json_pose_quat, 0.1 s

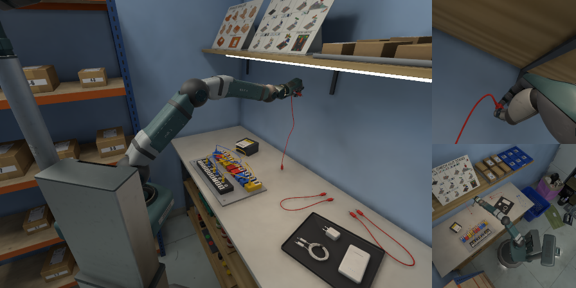R 695 -548 484, 70 -39 -60, 30 -60 74, 1, tips 15 35 124, 16 57 125, 7 45 63. Base. Camera -438 -438 742, 86 25 -45, 26 -96 -3
{"arm": {"position": [0.695, -0.548, 0.484], "rotation": [0.335, 0.845, 0.295, 0.295], "gripper": 0.001, "thumb": [0.015, 0.035, 0.124], "index": [0.016, 0.057, 0.125], "middle": [0.007, 0.045, 0.063]}, "base": [0.000, 0.000, 0.000]}

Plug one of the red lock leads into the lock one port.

{"arm": {"position": [0.694, -0.546, 0.484], "rotation": [0.335, 0.845, 0.294, 0.294], "gripper": 0.000, "thumb": [0.017, 0.049, 0.120], "index": [0.019, 0.042, 0.119]}}
